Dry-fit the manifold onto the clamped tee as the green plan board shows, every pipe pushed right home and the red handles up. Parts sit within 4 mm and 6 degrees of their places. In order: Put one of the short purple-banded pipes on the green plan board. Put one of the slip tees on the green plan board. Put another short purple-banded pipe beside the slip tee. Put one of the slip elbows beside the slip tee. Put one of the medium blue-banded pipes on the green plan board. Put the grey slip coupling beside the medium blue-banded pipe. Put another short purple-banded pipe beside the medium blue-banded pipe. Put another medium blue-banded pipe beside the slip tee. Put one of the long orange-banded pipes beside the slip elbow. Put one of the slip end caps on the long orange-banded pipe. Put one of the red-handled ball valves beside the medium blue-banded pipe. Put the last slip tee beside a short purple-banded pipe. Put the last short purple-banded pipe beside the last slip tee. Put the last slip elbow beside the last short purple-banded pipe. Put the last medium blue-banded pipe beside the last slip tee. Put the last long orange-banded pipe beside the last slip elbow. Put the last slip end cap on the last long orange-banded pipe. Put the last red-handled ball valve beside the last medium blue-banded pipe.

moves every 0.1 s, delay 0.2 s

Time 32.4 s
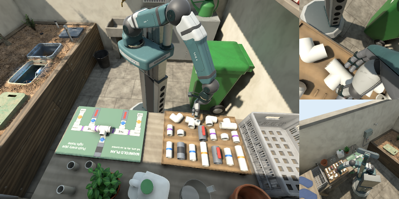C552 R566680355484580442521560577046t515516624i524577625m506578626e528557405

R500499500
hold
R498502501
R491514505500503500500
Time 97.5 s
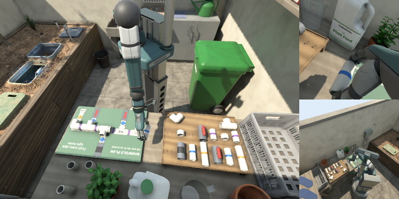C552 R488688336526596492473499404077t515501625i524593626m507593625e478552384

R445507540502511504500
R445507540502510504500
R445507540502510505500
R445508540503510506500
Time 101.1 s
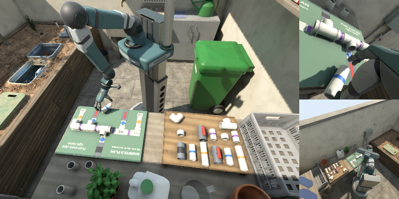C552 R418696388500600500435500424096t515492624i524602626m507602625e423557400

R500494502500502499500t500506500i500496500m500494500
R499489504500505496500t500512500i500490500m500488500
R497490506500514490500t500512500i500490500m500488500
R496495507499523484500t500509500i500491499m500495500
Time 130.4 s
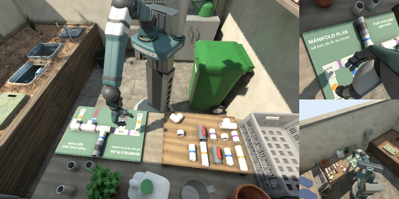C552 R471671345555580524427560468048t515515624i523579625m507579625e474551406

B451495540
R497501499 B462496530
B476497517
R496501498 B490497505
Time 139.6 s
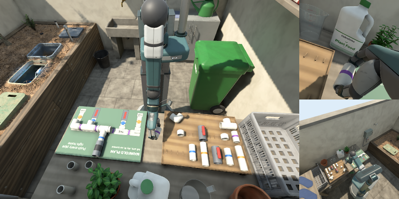C552 R504685332523596481459492409049t515516624i523581625m506579625e502550381

R450511544503507507500
R450511545504507507500
R449510544505507508500
R449510544505507508500
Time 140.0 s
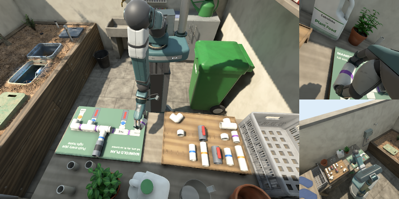C552 R483689349512598483450492414049t515516624i523581625m506579625e488552383

R449510545506508508500
R450511544506507507500
R453512541507506507500
R457512537506505507500
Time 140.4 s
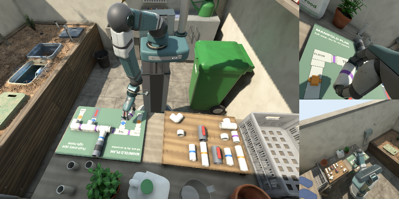C552 R463693367500599490442492419049t515516624i523581625m506579625e470556388

R464513531506505506500
R474514523504503504500
R485514513503502502500t499508500i501495500m499497500
R493510506
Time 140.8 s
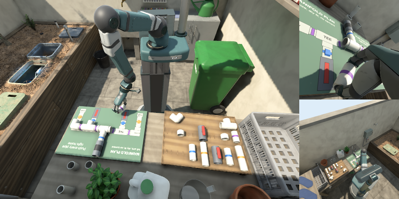C552 R445698382491600498437493423049t515516624i523581625m506579625e455561397

R497505503
hold
hold
Rt502508499
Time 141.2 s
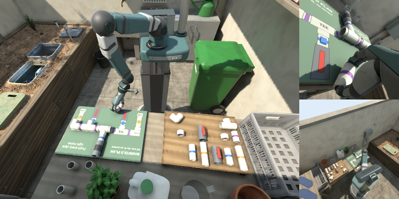C552 R441703386489599501435494424049t514516625i523581626m506579625e451565399

R500502499500500501500
R500505499499499501500
R501506500
R501505500
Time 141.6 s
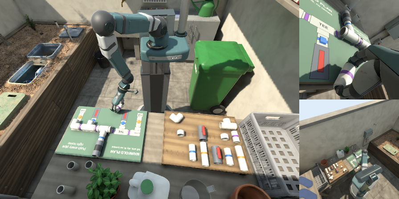C552 R441703386488599501435493424049t514516624i523581626m506579625e451565399

hold
R500501500
R500501500500500500500
hold
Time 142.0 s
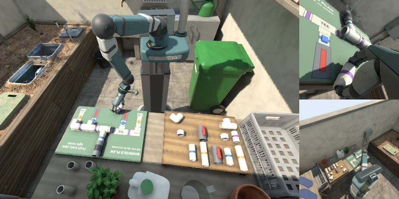C552 R441705386488599501436492424049t514516624i523581626m506579625e450568398

hold
R500501500500500500500t501504500i500498500m500498500
Rt500499500i500499500m500499500
Rt500498500i500502500m500502500
Rt500496500i500505500m500505500
Rt500489500i500511500m500512500
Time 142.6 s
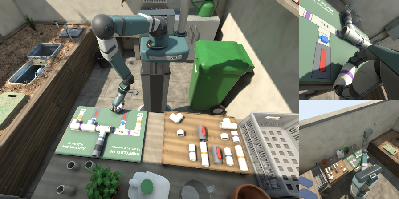C552 R441705386487599500436492424051t515515624i523581626m507579625e450568398

Rt500487500i501514500m500514500
Ri501507500m500509500
Rt501495500i500501500m500503500
Rt501499500
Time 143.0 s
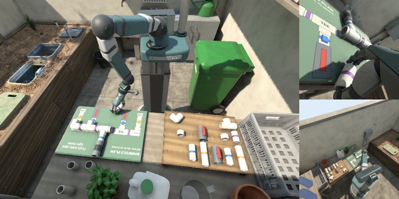C552 R441705386487599500436492424074t514504625i524594626m507592625e450568398

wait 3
R500499500
R500497500
R500493500
R500489500
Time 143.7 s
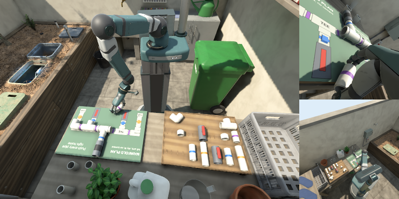C552 R441705386487599500436492424077t515501624i523593626m507593625e450568398

R500482501
R499476502500502499500
R498477504499507494500
R497485505498516486500
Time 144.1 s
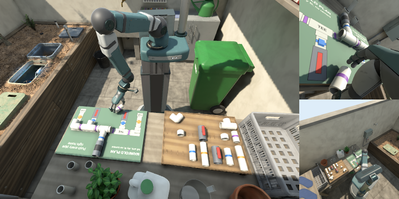C552 R441699386487599500436492424076t515501624i523593626m507593625e452563399

R495493506497525479500
R494496506497531475500
R494497507498535475500
R495499509499536476500
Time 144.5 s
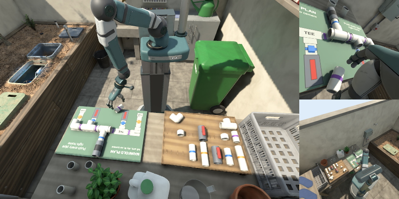C552 R440694388510600497418507444076t515501624i523593626m507593625e454552405

R495501509500537477500
R495502509501538478500
R496502509503539479500
R497502510504539481500
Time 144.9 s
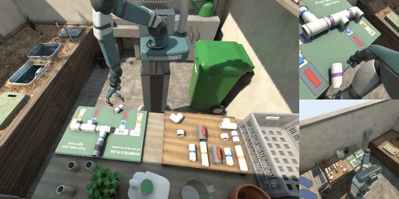C552 R440693390538591483408537491076t515501624i523593626m507593625e453548410

R497502510506537483500
R498503510506532486500
R498503507505522491500
R499501503502511496500
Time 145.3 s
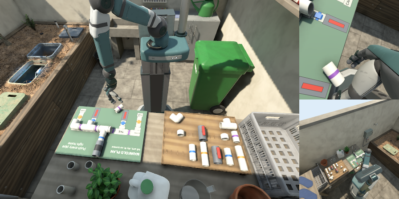C552 R439694393547581465429558541076t515501624i523593626m507593625e451548413

hold
R501500500
R501500500500499500500
R502506498500500500500t500505500i500497500m500495500
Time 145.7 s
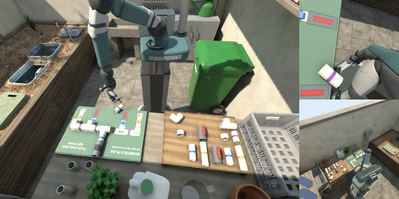C552 R439694395545580460440560552076t515501624i523593626m507593625e450548413

R505517495500501500500
R508522493500502500500m500495500
R509519493t500504500i500497500m500495500
R507514494t500504500m500495500
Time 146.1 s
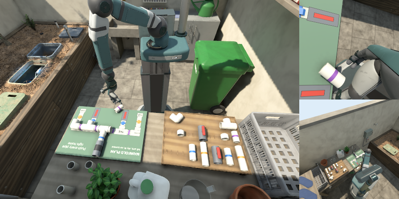C552 R440699393545580460440560553069t515505624i523590626m507589625e449551412

R506510496t500504500i500497500m500495500
R504506497t500504500i500497500m500495500
R502503498t500504500m500495500
R501502499t500504500i500497500m500495500
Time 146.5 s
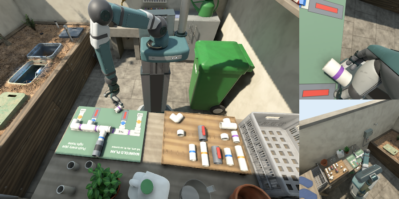C552 R443704391545580460441560553061t515509624i523587626m507583625e449557407

Rt500504500i500497500m500495500
Rt500504500i500497500m500495500
Rt500504500i500496500m500495500
Rt500504500m500495500
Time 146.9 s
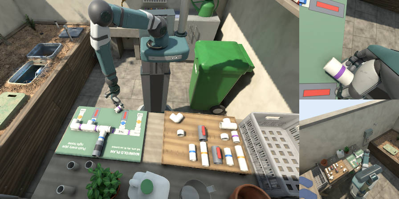C552 R443705391545580460441560553052t515514624i523584626m507577625e449558406

Rt500504500i501496500m500495500
Rt500504500i501495500m500495500
Rt500504500m500495500
Rt500504500i500494500m500494500
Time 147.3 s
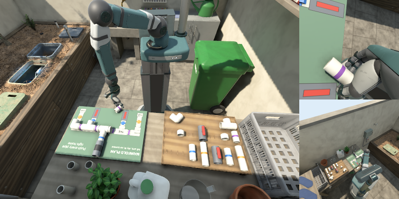C552 R443705391545580460441560553042t515518625i524580626m507571626e449558406

Rt500504500i500493500m500494500
Rt499500500i500493500m500499500
Ri500493499
Ri500493499
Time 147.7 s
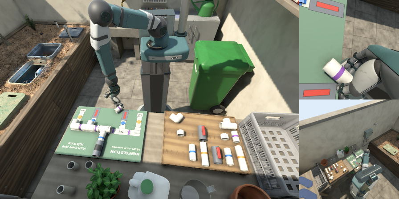C552 R443705391545580460441560553033t516521625i524572626m507566626e449558406

Ri500494500
hold
Rt501509499i499499500m500496499
Rt502521495i498493497m499490496
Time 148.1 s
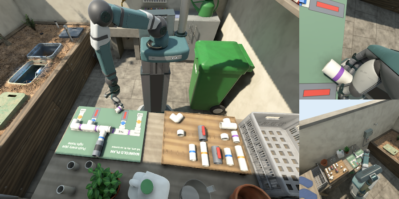C552 R443705391545580460441560553031t515520625i524566626m507567626e449558406

Rt503532490i498488495m499485494
Rt503533489i498485495m499484493
Ri498484495m499483493
Rt503532489
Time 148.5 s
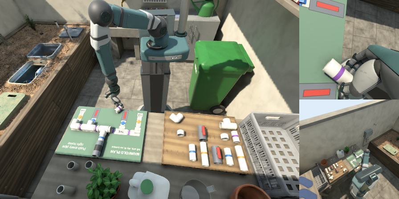C552 R443705391545580460441560553027t515523624i524566625m506566625e449558406

R500494499
R500485497
R502477489500503500500
R505472477500510500500
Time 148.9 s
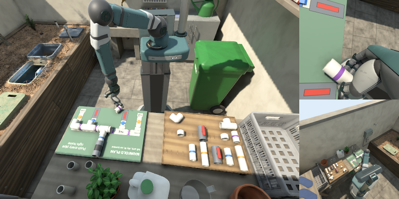C552 R443703390545580460441560553027t515523624i524565625m506565625e449557406

R507471462500520500500
R509473451500529500500
R511478444500536500500
R512483441500539500500
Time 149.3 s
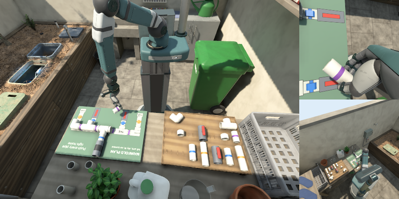C552 R445692379536580452452560564027t515523624i524565625m506565625e457548404

R510494442500537500500
R509509446500534500500
R506523459500526500500
R502532476500516500500
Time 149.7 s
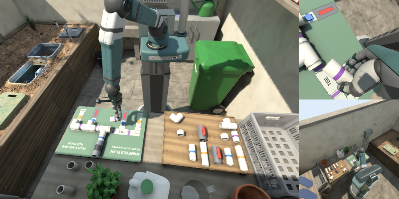C552 R449687354506580440491560579027t515523624i524565625m506565625e470546395

R499531491500507500500
R498525499
R499515501
hold
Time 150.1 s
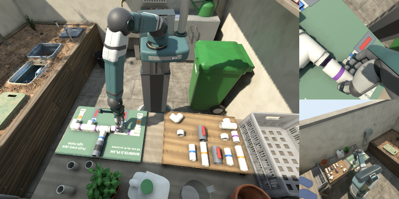C552 R449699345494580441508560580027t515523624i524565625m506565625e472559386

R500501500
hold
hold
R497503500
R494505501500501500500
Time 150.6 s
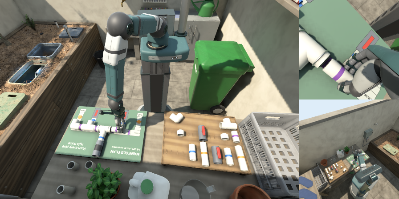C552 R449702345494580440508560580027t515523624i524565625m506565625e471562385

R493505501
R494503500t502532489
R496501500
R497499500
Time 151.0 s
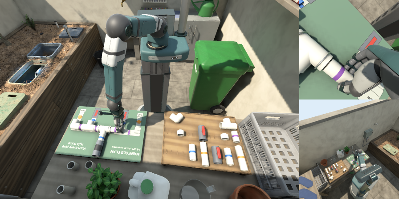C552 R447703345494580440508560580027t515523624i524565625m506565625e470563385

R498498501
R498499502
R498500502
R498502501
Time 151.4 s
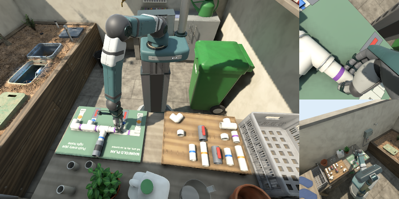C552 R446703345494580441508560580027t514523624i524565625m506565625e469564385

R498502499
hold
R499501498
R499500497
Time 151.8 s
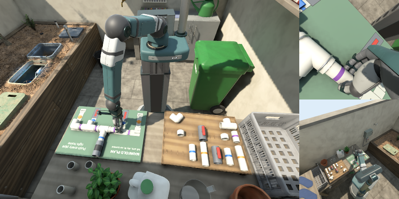C552 R445704346494580441509560580027t514523624i524565625m506565625e469564385

hold
R499499499
R498499501
hold
